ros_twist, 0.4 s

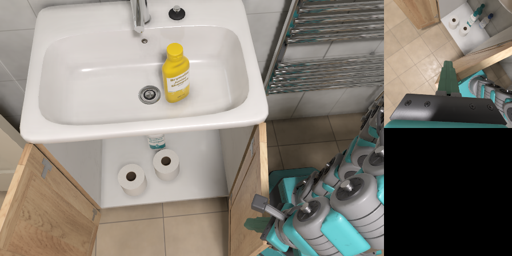R 367 118 672, 31 -26 -91, -64 -77 0, 0. Camera 517 259 1420, -5 -46 -89, -99 10 1

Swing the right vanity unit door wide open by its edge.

twist: {linear: {x: -0.059, y: 0.000, z: 0.002}, angular: {x: 0.06, y: 0.07, z: 0.43}}
gripper: {position: 0.001}
